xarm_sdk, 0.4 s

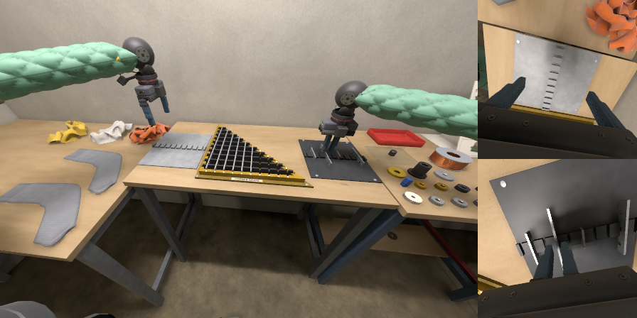R 709 -291 43, 1 0 -100, 0 -100 0, 15. L 716 392 148, 0 0 -100, 100 0 0, 110. Base. Head 6 39. Camera 146 10 415, 77 8 -63, 11 -99 0
right.set_servo_cartesian([709.0, -291.3, 43.4, 179.9, -0.4, 0.0])
right.set_gripper_position(117)
left.set_servo_cartesian([716.0, 392.1, 147.7, 180.0, 0.2, 90.2])
left.set_gripper_position(850)
base.move(0.0, 0.0, 0.0)
head.move(6.2, 38.6)

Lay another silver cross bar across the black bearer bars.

right.set_servo_cartesian([709.8, -290.8, 32.7, 179.9, -0.4, 0.0])
base.move(0.0, 0.1, 0.0)
